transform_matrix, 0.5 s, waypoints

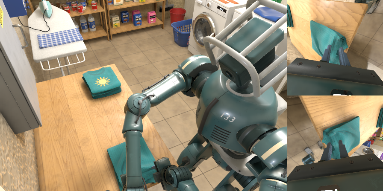R 445 -15 77, -10 -60 -79, -1 -80 60, 23. L 323 -18 77, 9 -61 -79, -2 79 -61, 25. Base. Camera 553 381 928, -30 -67 -68, -91 40 0
right matrix: 0.995 -0.008 -0.102 0.445 -0.068 -0.798 -0.599 -0.015 -0.077 0.603 -0.794 0.077; gripper: 0.023
left matrix: -0.996 -0.016 0.088 0.323 -0.066 0.791 -0.609 -0.018 -0.060 -0.612 -0.789 0.077; gripper: 0.025
base: 0.000 0.000 0.000

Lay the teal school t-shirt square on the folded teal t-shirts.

right matrix: 0.997 -0.010 -0.079 0.449 -0.038 -0.931 -0.362 -0.029 -0.070 0.364 -0.929 0.078; gripper: 0.035
left matrix: -0.998 -0.008 0.070 0.320 -0.033 0.930 -0.366 -0.032 -0.062 -0.368 -0.928 0.077; gripper: 0.036
